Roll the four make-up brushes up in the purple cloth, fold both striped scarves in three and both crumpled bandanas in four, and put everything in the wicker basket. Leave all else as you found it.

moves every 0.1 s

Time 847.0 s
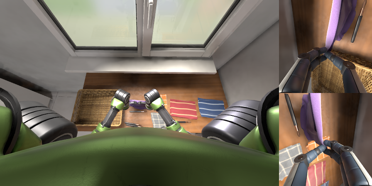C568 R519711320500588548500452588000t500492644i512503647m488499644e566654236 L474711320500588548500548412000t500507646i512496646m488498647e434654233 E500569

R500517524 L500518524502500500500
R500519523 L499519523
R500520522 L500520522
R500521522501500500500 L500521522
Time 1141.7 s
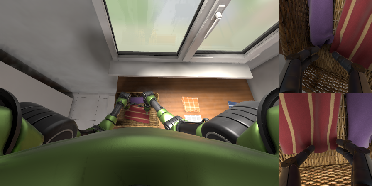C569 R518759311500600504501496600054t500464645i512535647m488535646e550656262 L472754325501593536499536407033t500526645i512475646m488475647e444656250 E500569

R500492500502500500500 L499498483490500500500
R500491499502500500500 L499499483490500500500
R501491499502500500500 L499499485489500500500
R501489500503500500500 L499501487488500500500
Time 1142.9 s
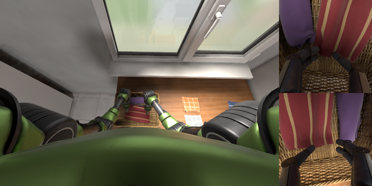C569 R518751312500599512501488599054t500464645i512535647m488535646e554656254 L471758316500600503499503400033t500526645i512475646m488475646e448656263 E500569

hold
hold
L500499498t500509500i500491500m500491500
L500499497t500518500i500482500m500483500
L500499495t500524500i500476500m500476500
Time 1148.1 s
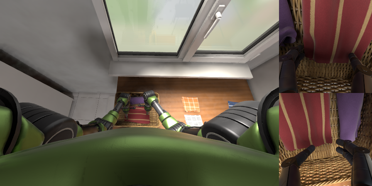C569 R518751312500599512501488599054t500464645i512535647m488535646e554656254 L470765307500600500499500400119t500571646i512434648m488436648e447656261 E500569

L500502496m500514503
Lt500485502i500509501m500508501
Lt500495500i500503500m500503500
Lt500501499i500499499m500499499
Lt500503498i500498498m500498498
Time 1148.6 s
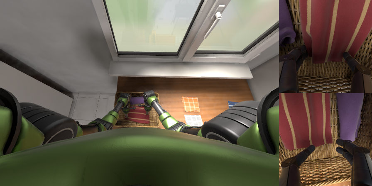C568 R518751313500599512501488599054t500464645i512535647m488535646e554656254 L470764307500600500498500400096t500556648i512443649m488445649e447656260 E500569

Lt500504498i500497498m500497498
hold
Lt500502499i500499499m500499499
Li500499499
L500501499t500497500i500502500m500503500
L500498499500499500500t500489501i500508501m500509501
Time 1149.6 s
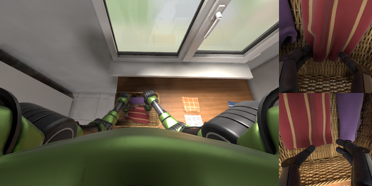C569 R518750312500599512501488599054t500464645i512535647m488535646e555656254 L470763307500600498499498400074t500544647i512453648m488454648e447656260 E500569

L501491499495500500500t500504499i500500499m500498499
R500500499 L502493499494500500500t500513499i500490499m500488499
L502494498495500500500t500515500i500487500m500485500
Lt500511500m500489500
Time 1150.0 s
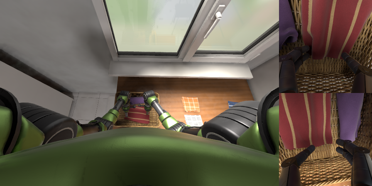C569 R518751312500599512501488599054t500464645i512535647m488535646e554656254 L471760307500600492499492400084t500551646i512450647m488450647e448656262 E500569

L500498498498500501500
hold
hold
L500500499500500500500
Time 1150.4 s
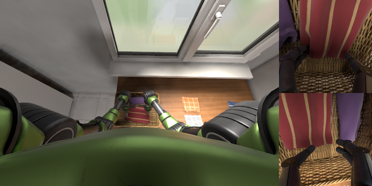C569 R518751312500599512501488599054t500464645i512535647m488535646e554656254 L471759306499599490499490401099t500559646i512443647m488442647e448656263 E500569

hold
L501502498499500500500
L501504496
L501505496498500500500
L501505496498500500500
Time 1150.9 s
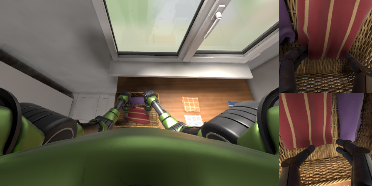C569 R518751312500599512501488599054t500464645i512535647m488535646e554656254 L471760305499599488499488401099t500559646i512443647m488442647e449656264 E500569

L501505496498500500500
L501506495498500500500
L501506495498500500500
L501504496498500500500
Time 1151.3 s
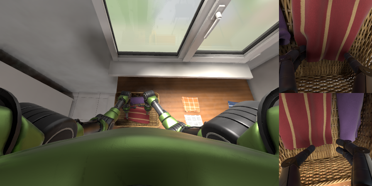C569 R518751312500599512501488599054t500464645i512535647m488535646e554656254 L471762304499599486499486401100t500559646i512442647m488442647e449655266 E500569

L500499499500500500500
hold
hold
Li500500499
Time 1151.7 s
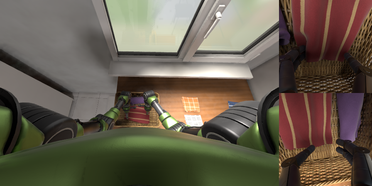C569 R518751312500599512501488599054t500464645i512535647m488535646e554656254 L471762304499599486499486401100t500559646i512442647m488442646e449655266 E500569

hold
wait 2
L500500499499500499500i500500501
hold
L500501499
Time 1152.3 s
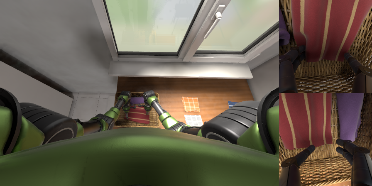C569 R518751312500599512501488599054t500464645i512535647m488535646e554656254 L471762304500599485499485401100t500559646i512442647m488442646e449655266 E500569

L500501499499500500500
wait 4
L500501500
L499501501i500500499
L499501503
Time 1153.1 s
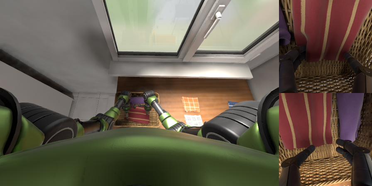C569 R518751312500599512501488599054t500464645i512535647m488535646e554656254 L471762305500599485499485401099t500559646i512443646m488442646e450655267 E500569

L499501504
L499501506
L499501507
L499500507i500500501
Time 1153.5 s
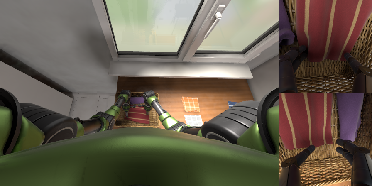C569 R518751312500599512501488599054t500464645i512535647m488535646e554656254 L471762307500599485499485401099t500559646i512442646m488444647e450655270 E500569

L499500507
L499501507m500498501
L499501506m500497500
L499501505
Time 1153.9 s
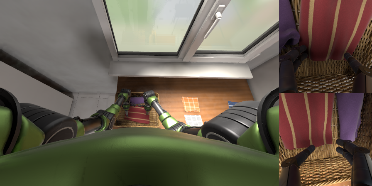C569 R518751312500599512501488599054t500464645i512535647m488535646e554656254 L471762310500599485499485401099t500559646i512443647m488444647e451654272 E500569

L499501504
Lm500496500
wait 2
Li500499500
Li500499499
Lm500497499
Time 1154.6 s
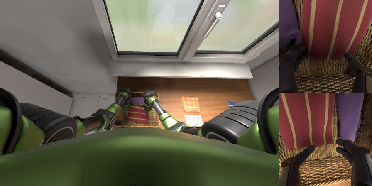C569 R518751312500599512501488599054t500464645i512535647m488535646e554656254 L471762311500599485499485401100t500559646i512442647m488442647e451654274 E500569

R500498499 L499498498500500500500
R501495499 L500493498501500500500
R502491498 L500485497504500500500m500499500
R503487496501500500500 L502476496509500500500i500500501m500501501
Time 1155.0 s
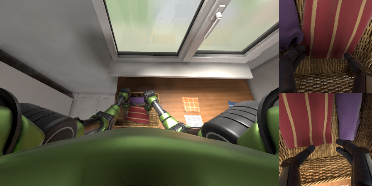C569 R519749312500599512501488599054t500464645i512535647m488535646e555656253 L471759310500599488499488401101t500559646i512442646m488439646e450655269 E500569

R503487496502500500500 L502475495509500500500m500502501
R502491497 L501483495507500500500m500502500
Li500501500
hold
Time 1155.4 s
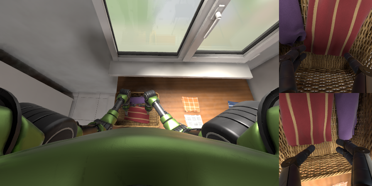C568 R519746312500599514501486599054t500464645i512535647m488535646e556656251 L471754310500600495499495400100t500559646i512442647m488442647e447656260 E500569

R500500500
hold
R500498498t500504500i500496500m500496500 L500497499t500497500i500504500m500504500
R502492495502500500500t500505500i500495500m500495500 L502487495505500500500t500489500i500512500m500512500
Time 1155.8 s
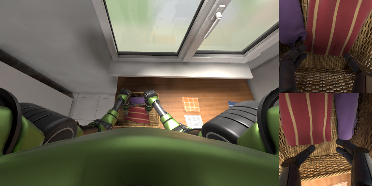C569 R519746311500599513501487599053t500464645i512535647m488534646e556656250 L471754309500600495499495400099t500558646i512443647m488442646e447656258 E500569

R504486493503500500500t500501500i500499500m500499500 L504475492511500500500t500489500m500512500
R507481492505500500500t500506499i500495499m500495499 L507466490515500499500t500489500i500512500m500512500
R510479491505500500500t500501500i500499500m500499500 L509464490515500499500t500489500i500512500m500512500
R512480491505500500500t500507499i500494499m500495500 L512465491514500499500t500489500i500512500m500512500
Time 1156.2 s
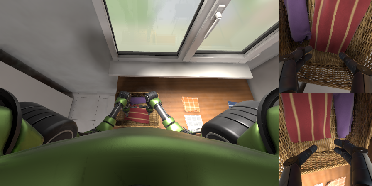C568 R522740309500598519501481598044t500469645i512530646m488530646e560656245 L474743307501599511499511401066t500543646i512460647m488459646e441656246 E500569

R514482492505500500500t500499500i500500501m500500501 L515469492513500500500t500489500i500512500m500512500
R513485494505500500500 L514475494510500500500t500498500i500502500m500502500
R511489495i500502500 L512482496507500500500t500491498i500507499m500507499
R507493497m500501500 L508490498504500499500t500498500i500501500m500501500
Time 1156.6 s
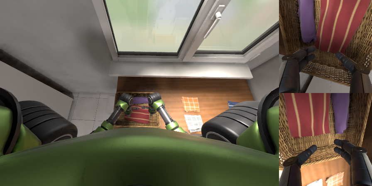C568 R526735308500597523501477597044t500469645i512530647m488529647e563655237 L478734306500597523499523403049t500534645i512468646m488468646e436655239 E500569

Lt500491498i500507499m500507499
Lt500498500i500501500m500502500
L500499499t500493499i500505499m500505499
Lt500501501i500499501m500499501
Lt500502501m500499501
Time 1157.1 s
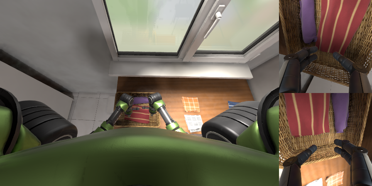C569 R526734307500597523501477597044t500469645i512530646m488530647e563655236 L479734305501597523499524403039t500528644i512472646m488472646e435655238 E500569

B500499500
B500495499
B501490499
B502485498
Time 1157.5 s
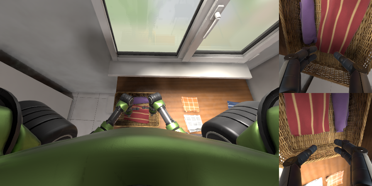C568 R527734307500597523501477597044t500469645i512530646m488530647e565655236 L479734305501597523499523403044t500531645i512470647m488470647e437655238 E500569

B502480497
B502474497
B502470496
B503465495
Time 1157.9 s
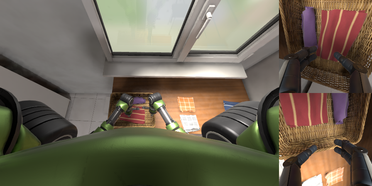C569 R527734307500597523501477597044t500469645i512530646m488530647e564655236 L479734305501597523499523403044t500531645i512470647m488470647e436655238 E500569

B504461495
B504457495
B504453494
B504449493
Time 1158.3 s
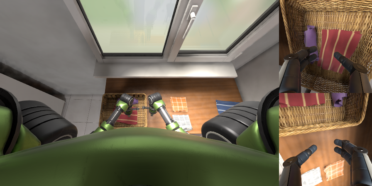C569 R527734307500597523501477597044t500469645i512530646m488530647e564655236 L479734305501597523499523403044t500531645i512470647m488470647e436655238 E500569

B504445493
B505442493
B505440492
B505438491
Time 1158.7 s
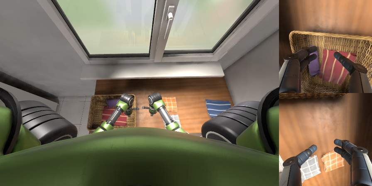C568 R527734307500597523501477597044t500469645i512530646m488530647e563655236 L479734305501597523499523403044t500531645i512470647m488470647e436655238 E500569

B505435491
R500500499 B506433492
B506432492
B506431491
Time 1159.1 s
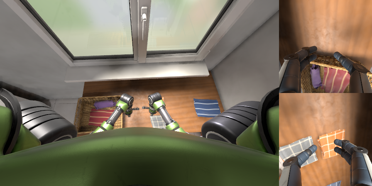C569 R527734307500597523501477597044t500469645i512530646m488530647e563655236 L479734305501597523499523403044t500531645i512470647m488470647e436655238 E500569

B506431490
B506431491
B505431491
B505431491
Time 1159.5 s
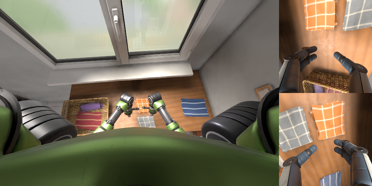C569 R526734307500597523501477597044t500469645i512530646m488530647e563655236 L479734305501597523499523403044t500531645i512470647m488470647e435655237 E500569

B506432491
B506434491
B505435492
B505437492
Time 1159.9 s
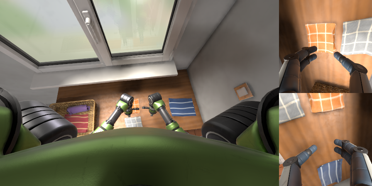C569 R526734307500597523501477597044t500469645i512530646m488530647e563655236 L478734305501597523499523403044t500531645i512470647m488470647e435655238 E500569

B505440492
B505443492
B504446493
B504450494
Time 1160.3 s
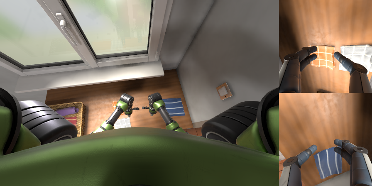C569 R526734307500597523501477597044t500469645i512530646m488530647e563655236 L478734305501597523499523403044t500531645i512470647m488470647e435655238 E500569

B504454494
B504457494
B503461495
B503466496
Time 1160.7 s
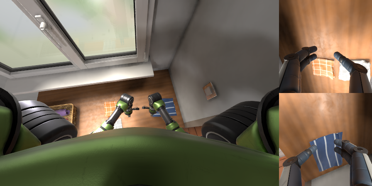C569 R526734307500597523501477597044t500469645i512530646m488530647e563655236 L478734305501597523499523403044t500531645i512470647m488470647e435655238 E500569

B503471496
B502476497
B502480497
B501485498
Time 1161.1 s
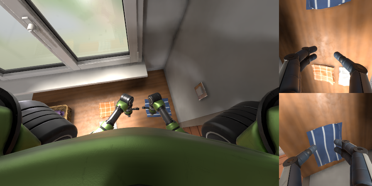C569 R526734307500597523501477597044t500469645i512530646m488530647e562655236 L478734305501597523499523403044t500531645i512470647m488470647e434655238 E500569

B501491499
hold
hold
hold
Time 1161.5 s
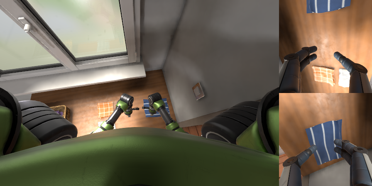C569 R526734307500597523501477597044t500469645i512530646m488530647e562655236 L478734305501597523499523403044t500531645i512470647m488470647e435655238 E500569

hold
hold
hold
hold
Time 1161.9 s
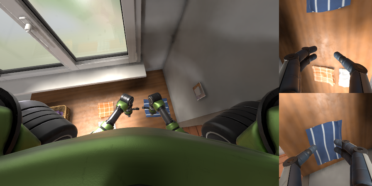C568 R526734307500597523501477597044t500469645i512530646m488530647e563655236 L479734305501597523499523403044t500531645i512470647m488470647e435655238 E500569

R500504499e500504500 L500504499e500504500
R500511499e500512500 L500511499e500512500
R499520499e500520500 L499521499e500520500
R500527500e500525501 L500527500e500525501
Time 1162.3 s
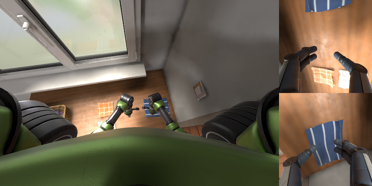C568 R526735307500597523501477597044t500469645i512530646m488530647e563656236 L479734305501597523499523403044t500531645i512470647m488470647e435656238 E500569

R500529500e500526501 L500529500e500526501
R500526500e500526500 L500525500e500526500
R500517499e500521499 L500517499e499521499
R500508499
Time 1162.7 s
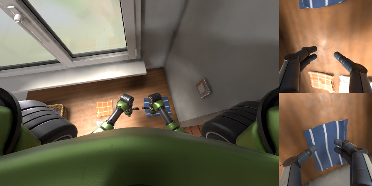C569 R526735307500597523501477597044t500469645i512530646m488530647e563655236 L479734305501597523499523403044t500531645i512470647m488470647e435655238 E500569

hold
hold
hold
R505501502 L505501502499499500500
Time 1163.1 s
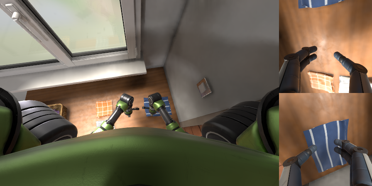C568 R526734307500597523501477597044t500469645i512530646m488530647e563655236 L479734305501597523499523403044t500531645i512470647m488470647e435655238 E500569

R511501505499499500500 L511501505
R519502510498498500500 L520502509498498500500
R525503514497496499500 L527504512497497500500
R530505517496496499500 L534505515496496500500
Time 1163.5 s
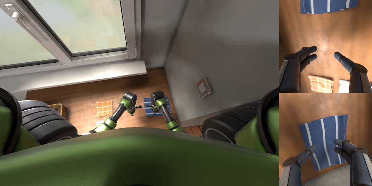C568 R533735311499598521498479598044t500469645i512530646m488530647e561655237 L486735309500598521501521402044t500531645i512470647m488470647e438656243 E500569

R533506519495496499500 L536507516496496500500
R534507520495496499500 L537508517495495500500
R534507520496496499500 L537508517495495499500
R534508520496496498500 L537509517495495499500
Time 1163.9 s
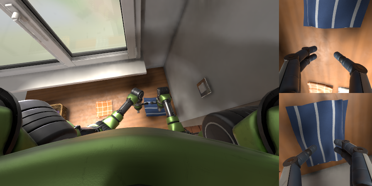C569 R544738318498599515493485599044t500469645i512530646m488530647e557656243 L498738314499599515507515401044t500531645i512470647m488470647e446656255 E500569

R534509519495496498500 L536509516495496499500
R534511519494496498500 L535511516495496499500
R533512520494496499500 L535512516494496499500
R532513520495496499500 L533513516494496499500
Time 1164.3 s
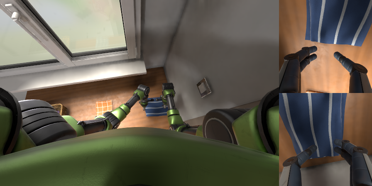C569 R555741324499600509489491599044t500469645i512530646m488530647e555656254 L509741319499600510511510401044t500531645i512470647m488470647e457654268 E500569

R529513518495496499500 L531513515495497499500
R524511514496497499500 L525511512496498499500
R517508510497498499500 L518508508497498500500
R510505505 L510504504
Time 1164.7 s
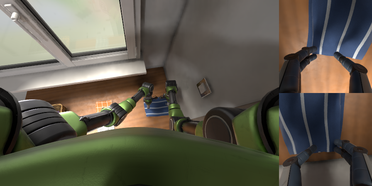C569 R564746329499600504485496599044t500469645i512530646m488530647e555656264 L519746323499600504515504401044t500531645i512470647m488470647e466650279 E500569

hold
hold
L500499500500500499500
hold
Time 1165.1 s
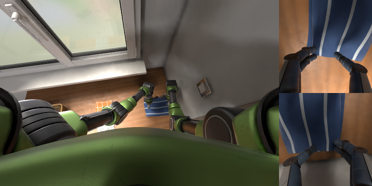C569 R565746330499600504485496599044t500469645i512530646m488530647e556655266 L520746324499600503515504401044t500531645i512470647m488470647e468649281 E500569

R499499500 L499500500
hold
hold
hold
R498499499 L498499498
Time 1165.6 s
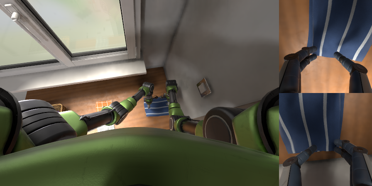C569 R564746330499600504485496599044t500469645i512530646m488530647e556655266 L519746324499600503515503401044t500531645i512470647m488470647e468649281 E500569

hold
hold
hold
R500502499 L499502499
R500505500499500500500 L500506500
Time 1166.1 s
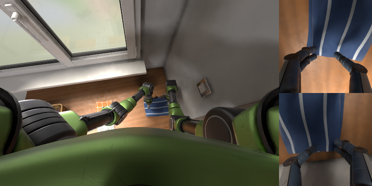C569 R564746330499600504485496599044t500469645i512530646m488530647e556655266 L519746324499600503515503401044t500531645i512470647m488470647e468649281 E500569

R500510500 L500510500499500500500
R500513500 L500513500
R500513499499500500500 L500513500
R500510499 L500510499499500500500
